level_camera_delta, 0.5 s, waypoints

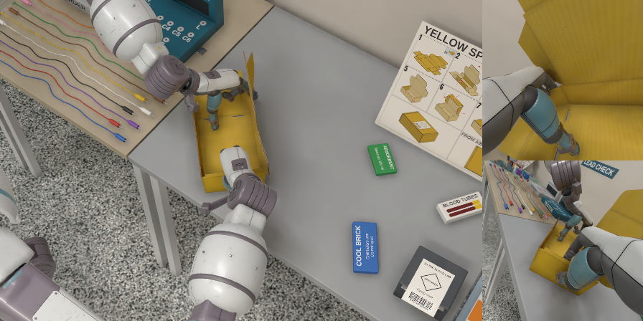R -24 1430 868, -4 97 25, -14 -25 96, 3, tips 22 46 152, 23 84 154, 9 56 79. L -17 1448 1097, 29 96 -4, -77 21 -61, 80, tips 21 13 151, 21 -121 155, 8 -54 93. Base. Camera 1483, 0 84 54, 100 0 0

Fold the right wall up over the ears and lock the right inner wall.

R502507498513499502497t501509498i501489497m500500500 L501519503502499498485t502495501i499509501m500499501 B500500500
